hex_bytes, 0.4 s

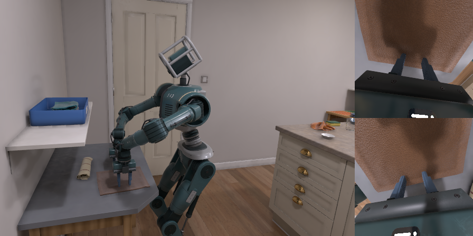R -316 638 1314, 0 100 -1, -94 0 -35, 42. L -248 638 1134, 0 100 0, 94 0 35, 42. Base. Camera 1426, 1 24 97, 100 -4 0

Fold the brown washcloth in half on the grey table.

82B84287B8067FF7C99D37D47E188A8008007D09D2800800800
